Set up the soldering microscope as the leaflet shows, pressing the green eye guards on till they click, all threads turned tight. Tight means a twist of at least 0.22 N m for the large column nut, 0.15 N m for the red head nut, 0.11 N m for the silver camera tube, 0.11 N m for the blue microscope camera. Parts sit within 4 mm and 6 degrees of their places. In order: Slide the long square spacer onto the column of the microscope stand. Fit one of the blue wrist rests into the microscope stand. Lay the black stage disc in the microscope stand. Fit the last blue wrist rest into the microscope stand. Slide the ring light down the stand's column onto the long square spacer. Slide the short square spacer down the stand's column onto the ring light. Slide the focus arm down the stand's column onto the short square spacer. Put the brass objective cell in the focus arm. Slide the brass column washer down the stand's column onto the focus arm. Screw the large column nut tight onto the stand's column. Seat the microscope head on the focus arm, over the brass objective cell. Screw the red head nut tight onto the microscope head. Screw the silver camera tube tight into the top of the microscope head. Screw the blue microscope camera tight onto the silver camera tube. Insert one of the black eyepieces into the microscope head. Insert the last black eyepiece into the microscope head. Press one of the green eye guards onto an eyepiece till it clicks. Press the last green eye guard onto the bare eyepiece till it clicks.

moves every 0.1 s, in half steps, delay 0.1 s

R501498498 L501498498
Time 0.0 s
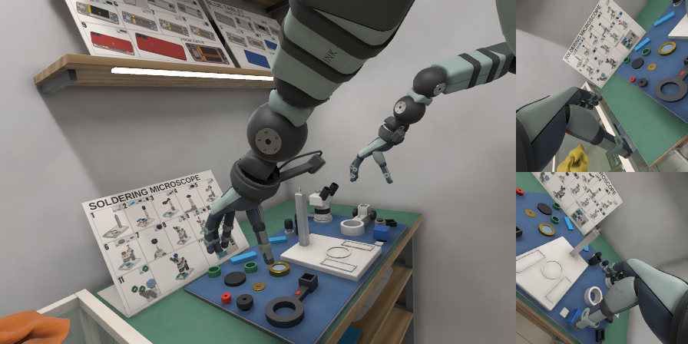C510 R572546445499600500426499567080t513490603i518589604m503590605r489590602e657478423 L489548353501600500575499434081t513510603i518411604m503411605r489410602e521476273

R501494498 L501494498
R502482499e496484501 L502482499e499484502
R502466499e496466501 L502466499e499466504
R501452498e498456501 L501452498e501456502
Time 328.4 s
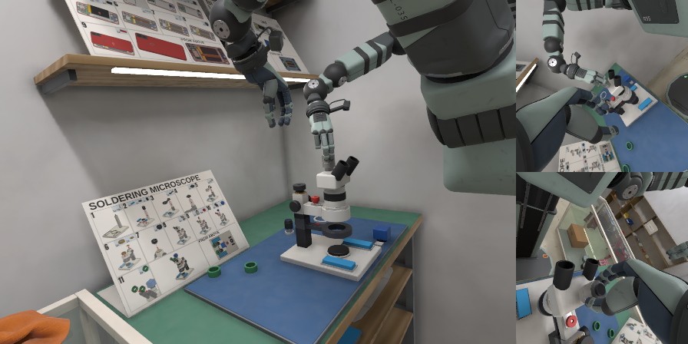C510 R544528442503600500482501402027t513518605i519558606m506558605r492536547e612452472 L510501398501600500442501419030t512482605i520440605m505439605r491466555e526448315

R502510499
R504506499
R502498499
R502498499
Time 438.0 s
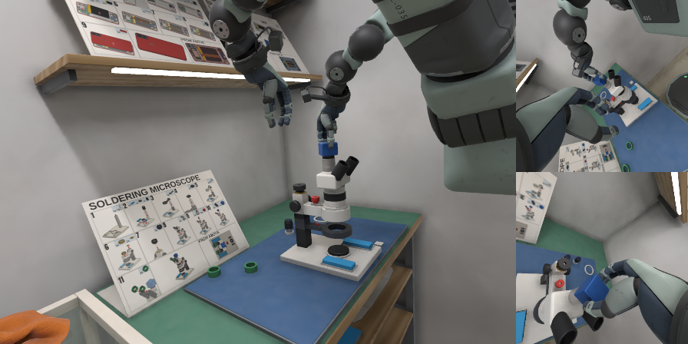C510 R544519441499600500484500599049t512508605i520571605m506571606r492536548e602437429 L510501398501600500442501419030t512482605i520440605m505439605r491466555e526448315

R504498501500440500500t500492500m500507499r500498506e537486548
R504500501500418500500r500498505
R504500501500402500500t500498500r500499504
R504498501500396500500
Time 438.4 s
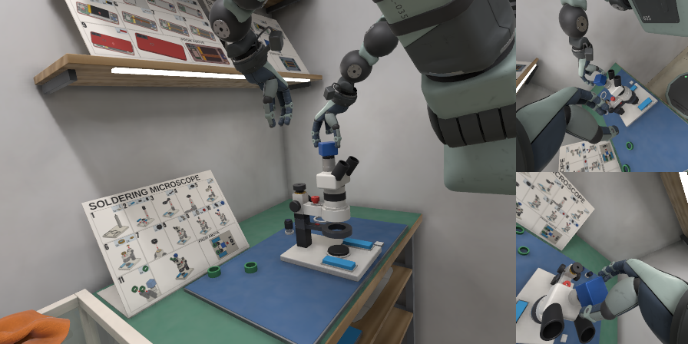C510 R544519441499600500436500577061t512502605i520576605m506576605r492533554e614434443 L511501398501600500442501419030t512482605i520440605m505439605r491466555e526448315

R504498501500394500500
R504500499500392500500
R504500501502392499500
R502500501502392499500e542564597
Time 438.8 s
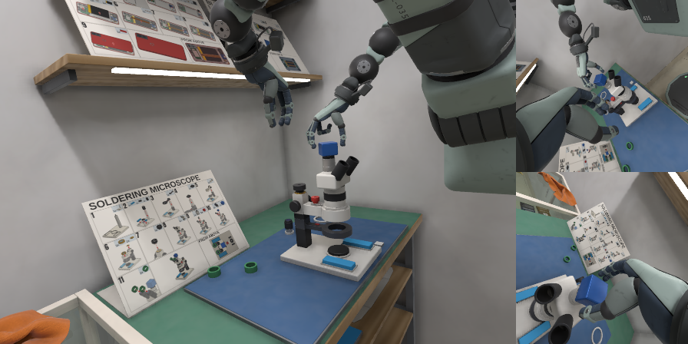C510 R544519442499600500400499499061t512502605i520576605m506576605r492533555e628441466 L511501398501600500442501419030t512482605i520440605m505439605r491466555e526448315

R502500499500392500500
R502500499500390500500
R502498499502392501500
R502498499502392501500
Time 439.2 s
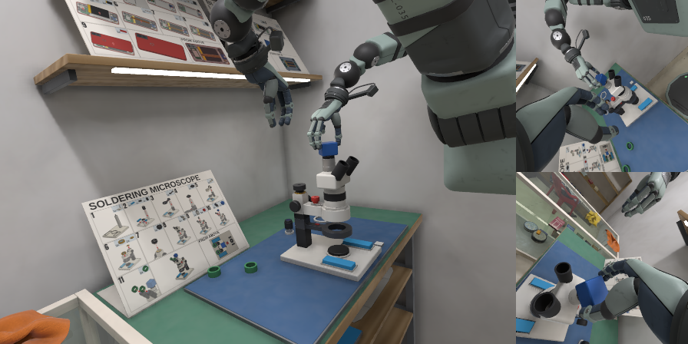C510 R544519442498600500432499427061t512502605i520576605m506576605r492533555e629451478 L511501399501600500442501419030t512482605i520440605m505439605r491466555e526448315

R501498498502392499500
R502500499502398499500
R504500499500408500500
R504498499500444500500
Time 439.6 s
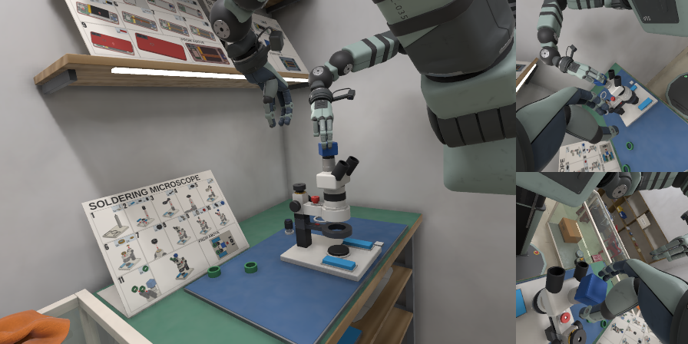C510 R544519442498600500490500400061t512502605i520576605m506576605r492533555e615452473 L510501398501600500442501419030t512482605i520440605m505439605r491466555e526448315

R504498499500480500500
hold
hold
hold
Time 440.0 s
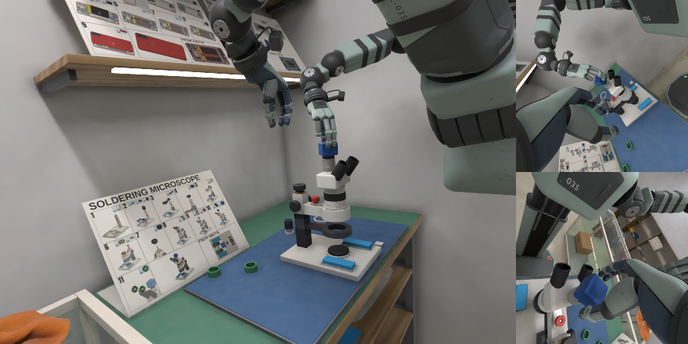C510 R544519442498600500499500400061t512502605i520576605m506576605r492533555e613451472 L511501398501600500442501419030t512482605i520440605m505439605r491466555e526448315

hold
Rt500503500i500497500m500496500
Rt500505500i500495500m500495500
Rm500495500
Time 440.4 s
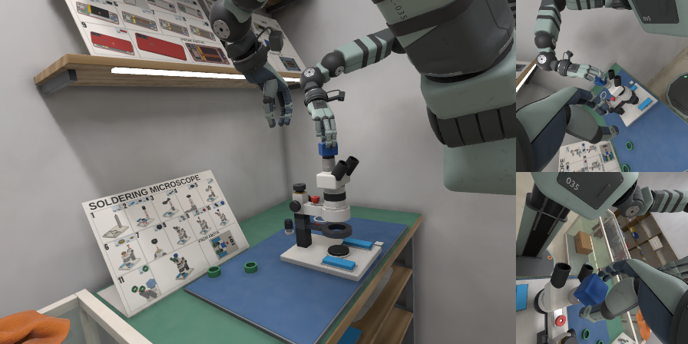C510 R544519442498600500499500400054t512505605i520572605m506572605r492533555e613451472 L510501398501600500442501419030t512482605i520440605m505439605r491466555e526448315

Rt500504500i500495500m500495500
Rt500504500i500495500m500495500
Rt500504500i500495500m500495500
Rt500504500i500495500m500495500
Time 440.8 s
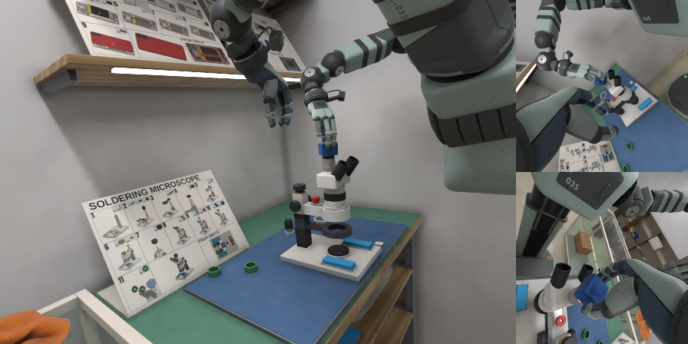C510 R544519442498600500499500400044t512510605i520567605m506567605r492533555e613451472 L511501398501600500442501419030t512482605i520440605m505439605r491466555e526448315

Rt500504500i500495500m500495500
Rt500504500i501500500m500501500
Rt500504500i500501500
Rt500501500i500499500m500499500
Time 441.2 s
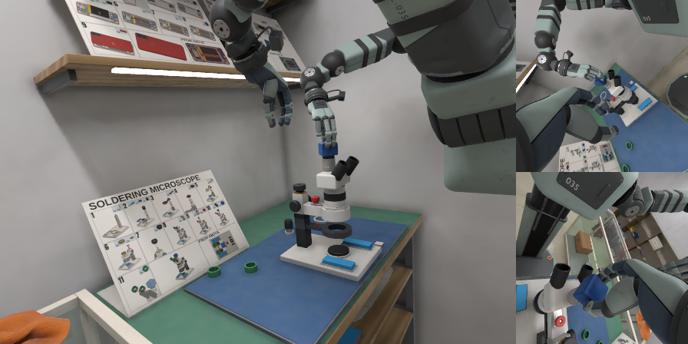C510 R544519442498600500499500400041t513513605i520566606m506567605r492533555e613451472 L511501398501600500442501419030t512482605i520440605m505439605r491466555e526448315

Rt500506499i499494499m499494499
Rt501513498i499491499m499491498r500500498
Rt501516497i499490499m499490498
R504500499500512500500r500500497
R504500501500534500500t501517496i499490498m500491498
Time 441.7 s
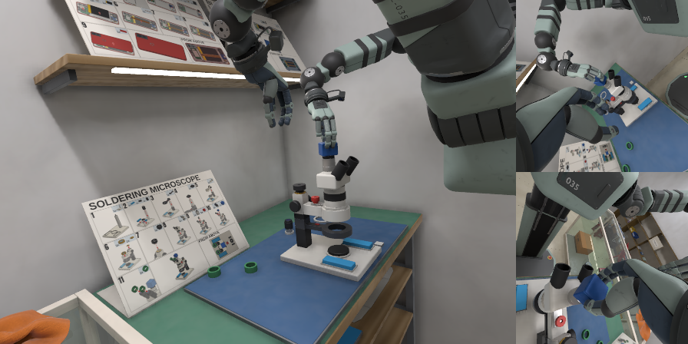C510 R544519442498600500492500400037t512514604i520564606m505564605r492533552e614451472 L510501398501600500442501419030t512482605i520440605m505439605r491466555e526448315

R504500501500562500500r500500498e545510532
R504500501500588500500r500500498
R504500501500602500500
R504498499499606502500t502517497r500500498
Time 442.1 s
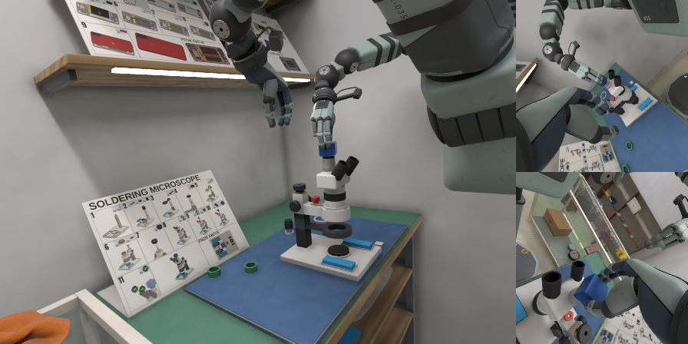C510 R544519442499600500432499426037t512515604i520564605m505565605r492533550e626452478 L511501398501600500442501419030t512482605i520440605m505439605r491466555e526448315

R504498499499608502500
R504500499500608500500
R503500497500606500500r500501499e487454452
R503500497500608500500
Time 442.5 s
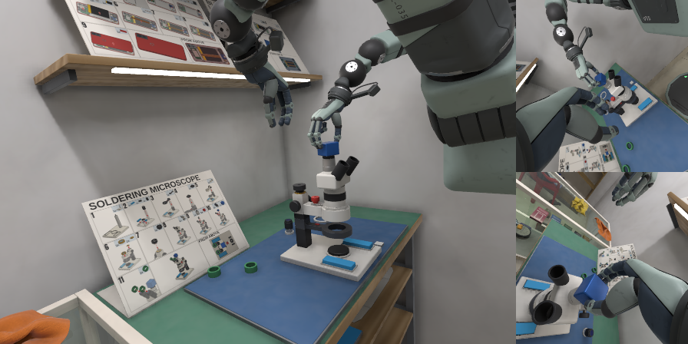C510 R544519442498600500400498497037t512515604i520564605m505565605r492534549e630445472 L511501398501600500442501419030t512482605i520440605m505439605r491466555e526448315

R502500499500608500500
R501498498500608500500r500501499
R501498498500608500500
R502500499498608501500e424486390
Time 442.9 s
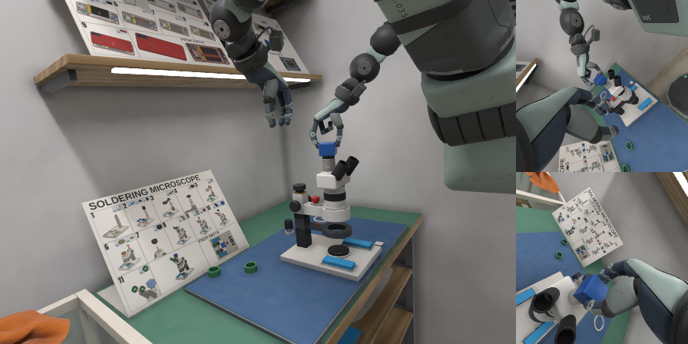C510 R544519442499600500421499562037t512514604i520563605m505564605r492535548e618434449 L511501398501600500442501419030t512482605i520440605m505439605r491466555e526448315

R502498499499602502500
R502498499501592502500r500501499
R501498498500568500500
R501498498498532501500
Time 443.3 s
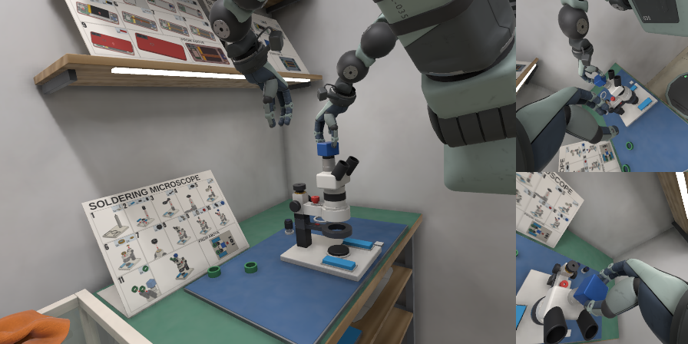C510 R544519441499600501477499597037t511514604i519563605m505564605r492536547e605436432 L510501398501600500442501419030t512482605i520440605m505439605r491466555e526448315

R504498499498508501500
hold
hold
hold
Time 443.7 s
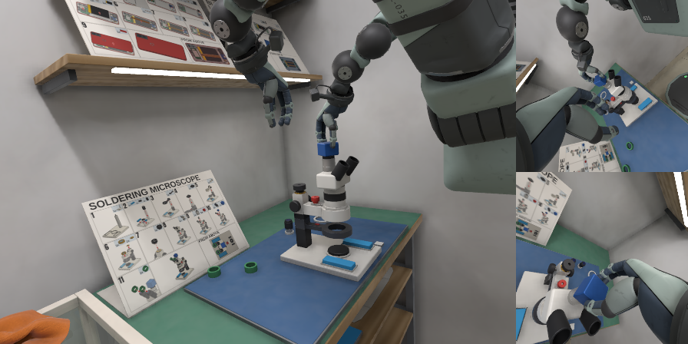C510 R544519441499600500478500598037t512514604i520563605m505564605r492536547e604436432 L511501398501600500442501419030t512482605i520440605m505439605r491466555e526448315

hold
hold
hold
R501496498500514500500t504525493i499487497m500487496
R501496498500526500500t504528492i499486497m500486496
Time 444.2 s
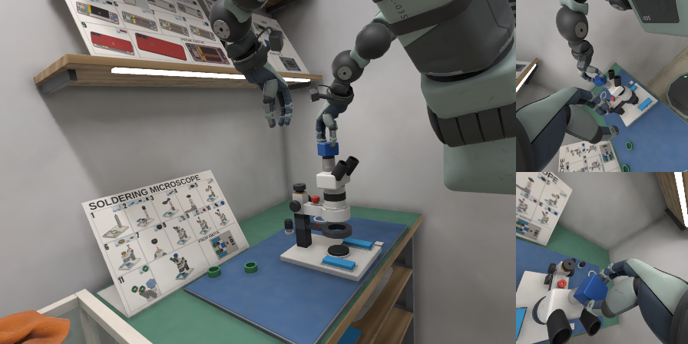C510 R544519441499600500482500598037t512514604i520563605m505564605r492536547e603436431 L511501398501600500442501419030t512482605i520440605m505439605r491466555e526448315

R501498498500532500500t504529492i499485497m499485496
R504498499500532500500
R504498499498532501500t504529491m499485495
R502498499498528501500e485510473
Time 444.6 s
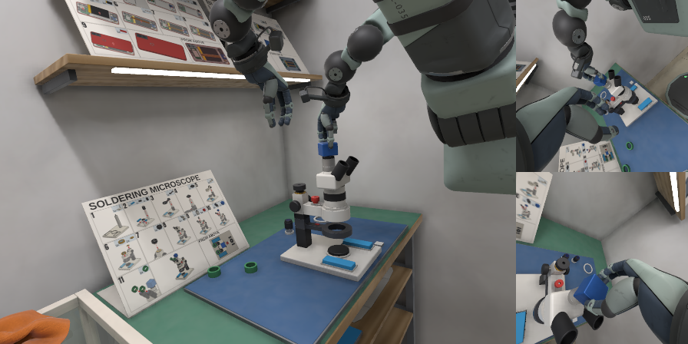C510 R544519441499600500505500600036t512515604i520563605m505564605r492536547e599439427 L510501398501600500442501419030t512482605i520440605m505439605r491466555e526448315

R502498499501518502500
hold
hold
hold
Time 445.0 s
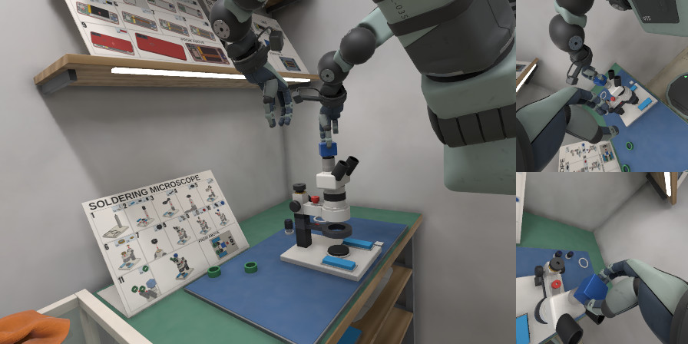C510 R544520441499600500513500599036t512515604i520563605m505564605r492536547e598439424 L511501398501600500442501419030t512482605i520440605m505439605r491466555e526448315

R502498499500498500500t502515497i499492499m500492498
R502498499500496500500t500501500i500500501m500499500
Rt500499500i500501500m500501500
R502498499500496500500
R504498501500496500500i500500499m500501500
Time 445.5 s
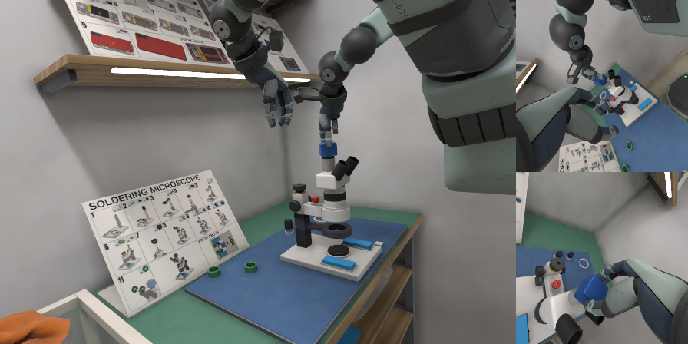C510 R544519441499600500510500599040t512513605i520565606m505566606r492536547e598439424 L511501398501600500442501419030t512482605i520440605m505439605r491466555e526448315

R504498501500494500500t500499500i500501500
R504498499500488500500t500495500i500505500m500505500
R504498499500478500500t501491500i500509500m500507500r500499504
R504498501500460500500t501490500i500510500m500510500r500497505
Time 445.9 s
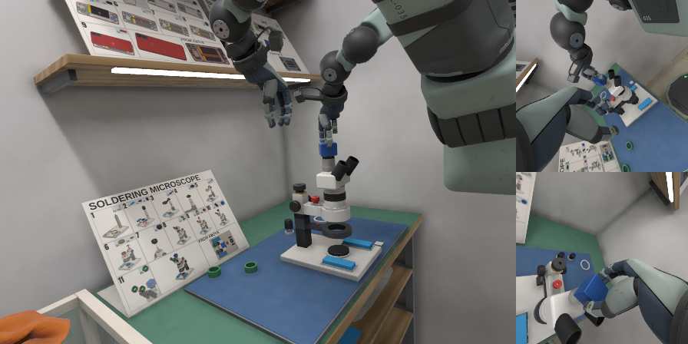C510 R544519441499600500501500600049t512509605i520570606m505570606r492536548e601438426 L510501398501600500442501419030t512482605i520440605m505439605r491466555e526448315

R504500501500442500500i500506500r500498506
R504500501500420500500t500497500m500503500r500499505e546484575
R504500501500402500500
R505500503499394498500r500500502
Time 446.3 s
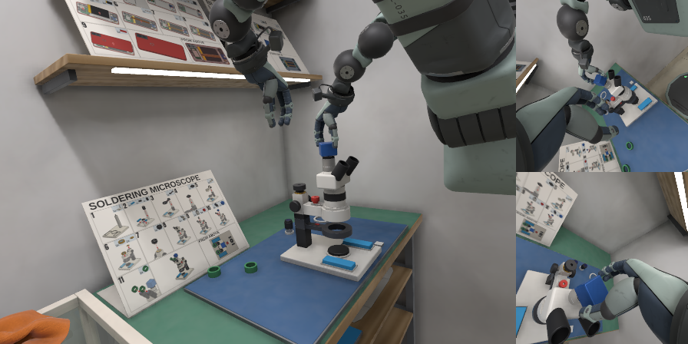C510 R544519441499600500446499584062t512502605i520576606m505577606r492534554e611434440 L511501398501600500442501419030t512482605i520440605m505439605r491466555e526448315

R504500501500394500500e570514612
R504500499500394500500
R504498499502400499500
R502498501502438501500
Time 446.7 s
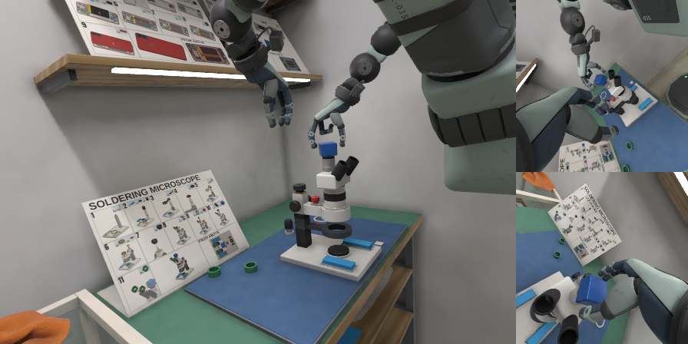C510 R544519441499600500403499523062t512502605i520576606m505577606r492534555e626439463 L511501398501600500442501419030t512482605i520440605m505439605r491466555e526448315

R502498501501478502500
hold
hold
hold
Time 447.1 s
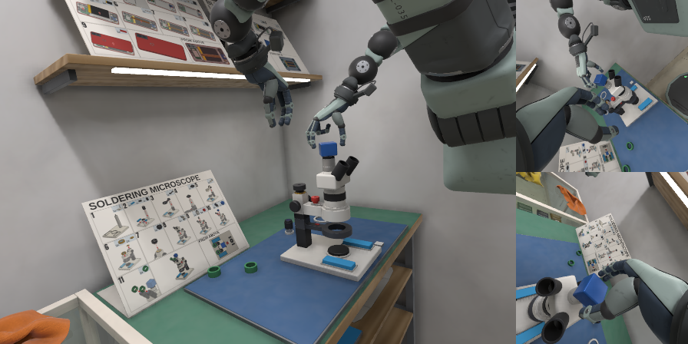C510 R544519442498600500401498513062t512502605i520576606m505577606r492534555e628441466 L511501398501600500442501419030t512482605i520440605m505439605r491466555e526448315

hold
R503500503
hold
R504500501
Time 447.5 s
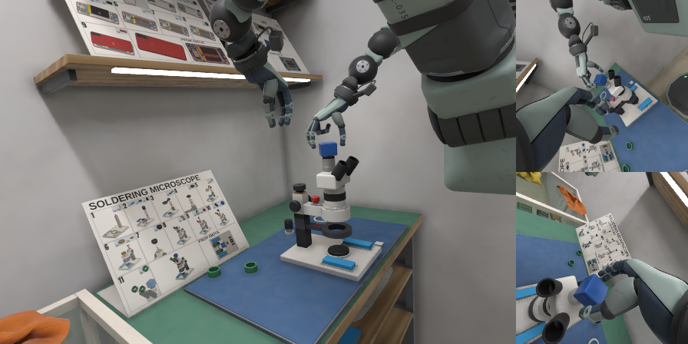C510 R544519442498600500401498514062t512502605i520576606m505577606r492534555e628441466 L511501398501600500442501419030t512482605i520440605m505439605r491466555e526448315

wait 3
Rt500503500i500498500m500497500
Rt500504500i500497500m500495500
Rt500504500i500496500
Rt500504500i500496500m500495500
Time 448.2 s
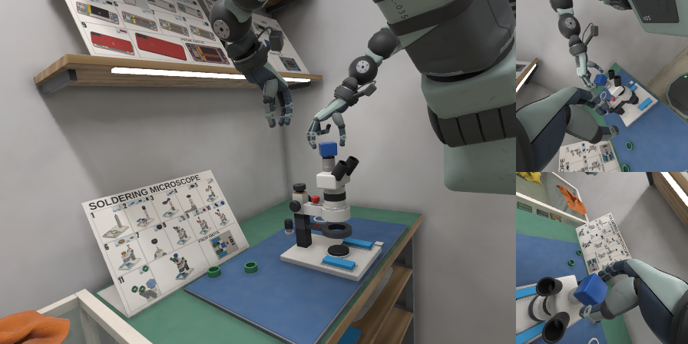C510 R544519442498600500401498514056t512505605i520574606m505573606r492534555e628441466 L511501398501600500442501419030t512482605i520440605m505439605r491466555e526448315

Rt500504500i500496500m500495500
Rt500504500i500496500m500495500
Rt500504500i500496500m500494500
Rt500504500i500496500m500494500
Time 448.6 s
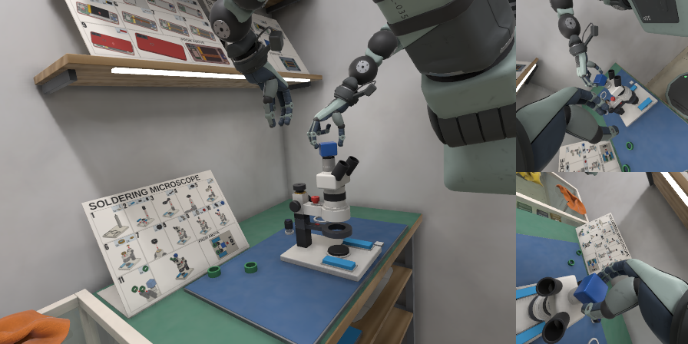C510 R544519442498600500401498514045t513510605i520569606m505567606r492534555e628441466 L511501398501600500442501419030t512482605i520440605m505439605r491466555e526448315

Rt500504500i500495500m500499500
Rt500504500i500495500m500500499
Rt500504500i500494500
Ri500497499m500496499
Rt501514497i499492498m500490498r500500499
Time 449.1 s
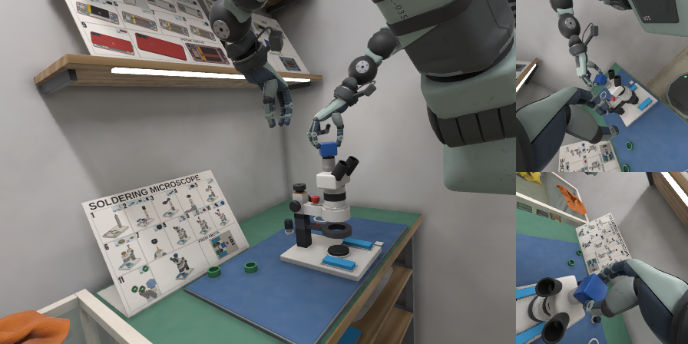C510 R544519442498600500401498514037t512514604i520564605m505565605r492534555e628441466 L510501398501600500442501419030t512482605i520440605m505439605r491466555e526448315

Rt502524494i499487497m500486496r500500497
R504498499500506500500t503527492i499485497m500485496
R504498499500520500500t503528492i499484497m499484496
R504498499500530500500r500500498
R504498499500532500500r500500498
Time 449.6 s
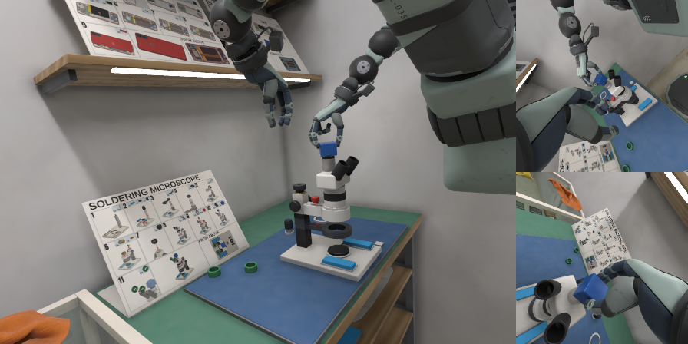C510 R544519442498600500404498526036t513515604i521563605m505564606r492534552e626439462 L511501398501600500442501419030t512482605i520440605m505439605r491466555e526448315

R504498499500532500500r500500498
R504498499500532500500
R504498499500532500500r500500498
R504498501500532500500
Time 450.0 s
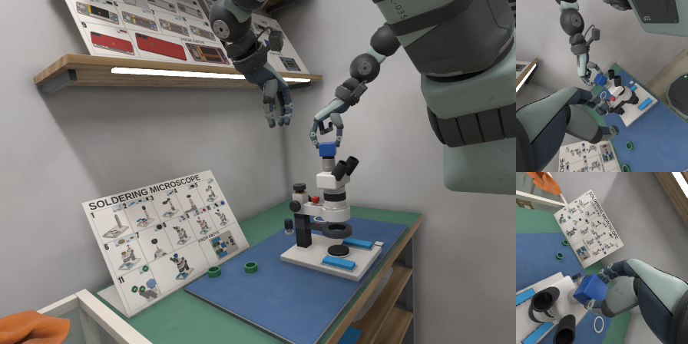C510 R544519442498600500412499548036t511515604i521563605m505564606r492534550e621436454 L510501398501600500442501419030t512482605i520440605m505439605r491466555e526448315

R504498501500528500500e477496475
R504500501500520500500r500501499
R504500501500514500500
R504498501500496500500t506528492m500484495
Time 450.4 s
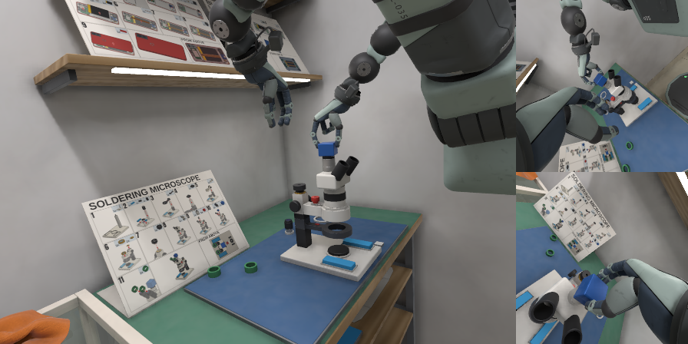C510 R544519442499600500421499561036t510515604i521563605m505565606r492534548e618435450 L510501398501600500442501419030t512482605i520440605m505439605r491466555e526448315

hold
Rt506529491r500501499
hold
hold
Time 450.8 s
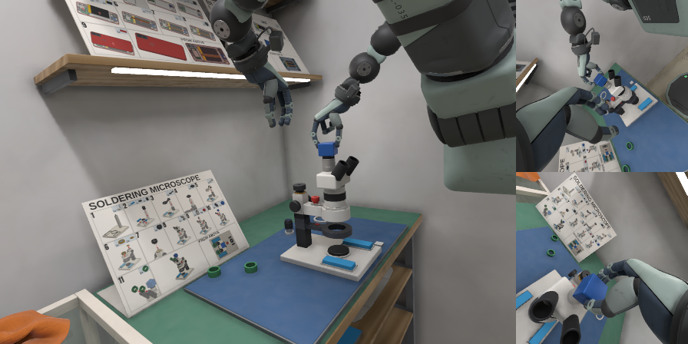C510 R544519442499600500419499558036t512515605i521563605m506564606r492536547e619435451 L511501398501600500442501419030t512482605i520440605m505439605r491466555e526448315

R504498499500510500500
R504498501500522500500
R504498501500528500500
R504498499500528500500
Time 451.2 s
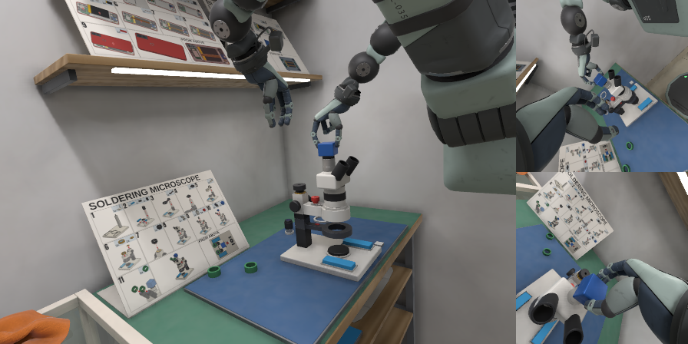C510 R544519442499600500426499568036t511515604i521562605m507564606r492536547e616434447 L510501398501600500442501419030t512482605i520440605m505439605r491466555e526448315

R504498501500524500500t507529491i497485496r500501500
R504498501501518502500
R504498501501510502500
Rt508529491
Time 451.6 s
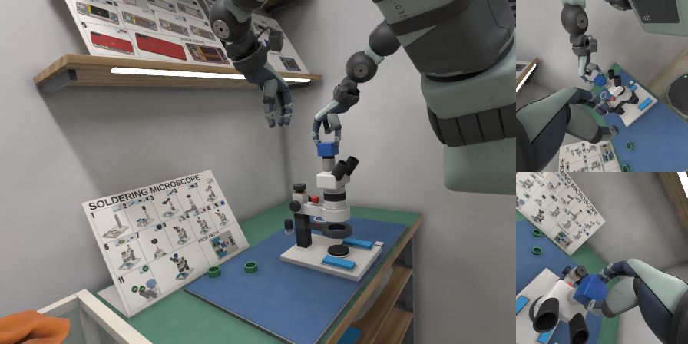C510 R544519442498600501436498576036t511515604i520562605m506564606r492536547e614434443 L510501398501600500442501419030t512482605i520440605m505439605r491466555e526448315

hold
hold
hold
hold
Rt508529491m498485495
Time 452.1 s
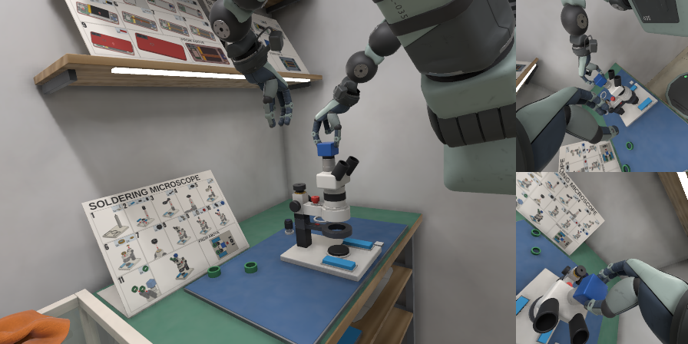C510 R544519442498600501436499576036t512514605i520562605m506564606r492536547e614434443 L510501398501600500442501419030t512482605i520440605m505439605r491466555e526448315

hold
hold
R504498499
Rt504515497i499492499m500492498
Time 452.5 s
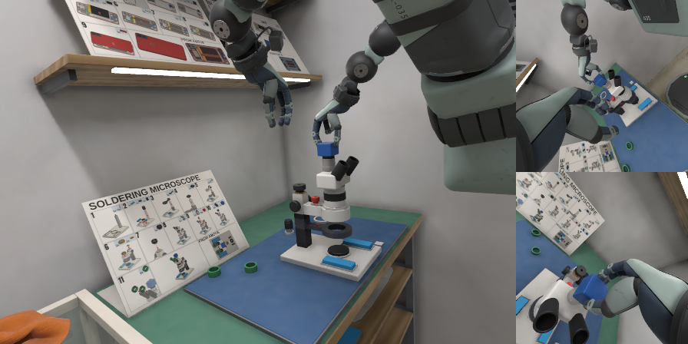C510 R544519442498600501436499577038t513513605i520563606m506565606r492536547e614434443 L510501398501600500442501419030t512482605i520440605m505439605r491466555e526448315

Rt499500500i500499500m501500500
Rt500499500i500501500m500501500
hold
Rt501500500i500501500m500501500
Rt500499500m500501500
Rt500495500i500504500m500504500
Rt500494500i500508500m500507500r500499504
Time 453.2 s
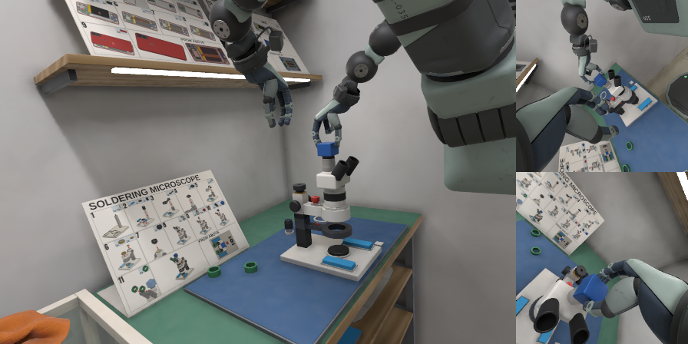C510 R544519441498600501436498577043t512511605i520566606m506568606r492536547e614434443 L511501398501600500442501419030t512482605i520440605m505439605r491466555e526448315

Rt500496500i500506500m500505500r500497505
Rt500499500i500502500m500501500r500498506
Rr500499504
Rr500500503
